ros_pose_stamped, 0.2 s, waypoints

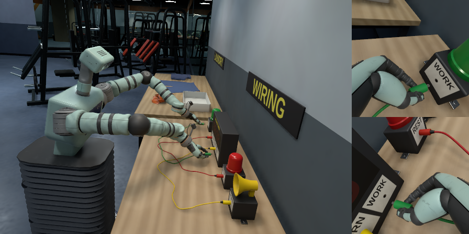R 722 -33 43, 75 49 -45, 25 -83 -50, 3, tips 15 28 104, 13 51 105, 5 38 53. L 714 384 42, 78 -38 -50, -19 -90 40, 4, tips 14 -27 105, 13 -49 106, 6 -38 52. Base. Camera 580 -1120 652, -2 93 -36, 100 4 6
right_pose: {position: {x: 0.7224, y: -0.0325, z: 0.0433}, orientation: {x: -0.850, y: 0.002, z: -0.439, w: 0.290}}
right_gripper: {position: 0.0034}
right_thumb: {thumb_x: 0.0150, thumb_y: 0.0284, thumb_z: 0.1044}
right_index: {index_x: 0.0130, index_y: 0.0509, index_z: 0.1054}
right_middle: {middle_x: 0.0055, middle_y: 0.0380, middle_z: 0.0525}
left_pose: {position: {x: 0.7138, y: 0.3838, z: 0.0421}, orientation: {x: 0.865, y: 0.010, z: 0.448, w: 0.227}}
left_gripper: {position: 0.0036}
left_thumb: {thumb_x: 0.0143, thumb_y: -0.0272, thumb_z: 0.1046}
left_index: {index_x: 0.0131, index_y: -0.0493, index_z: 0.1059}
left_middle: {middle_x: 0.0058, middle_y: -0.0375, middle_z: 0.0522}
base: {forward: 0.0000, left: 0.0000, turn_left: 0.000}

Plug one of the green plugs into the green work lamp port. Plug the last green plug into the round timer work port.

right_pose: {position: {x: 0.7347, y: -0.0331, z: 0.0423}, orientation: {x: -0.853, y: 0.033, z: -0.443, w: 0.274}}
right_gripper: {position: 0.0000}
right_thumb: {thumb_x: 0.0140, thumb_y: 0.0344, thumb_z: 0.1024}
right_index: {index_x: 0.0139, index_y: 0.0436, index_z: 0.1033}
left_pose: {position: {x: 0.7272, y: 0.3841, z: 0.0428}, orientation: {x: 0.870, y: 0.021, z: 0.439, w: 0.223}}
left_gripper: {position: 0.0000}
left_thumb: {thumb_x: 0.0145, thumb_y: -0.0354, thumb_z: 0.1024}
left_index: {index_x: 0.0140, index_y: -0.0408, index_z: 0.1036}
left_middle: {middle_x: 0.0057, middle_y: -0.0376, middle_z: 0.0522}
base: {forward: -0.0001, left: 0.0000, turn_left: 0.000}
